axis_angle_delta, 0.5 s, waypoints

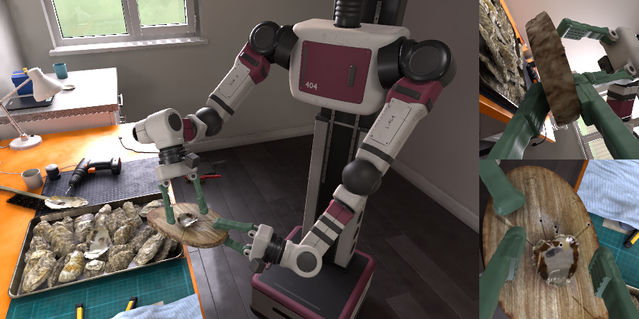R 528 -139 830, 26 48 -84, 89 -45 1, 63. L 496 -72 790, 31 -93 17, -6 16 99, 19. Camera 935 319 1337, -68 -51 -52, -60 80 -1

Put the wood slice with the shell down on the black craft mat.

right position: -1.0 -0.6 3.5; rotation: -0.22 -0.92 0.32 0.1
left position: -0.1 0.0 0.2; rotation: -0.90 -0.43 0.02 0.8; gripper: 0.1
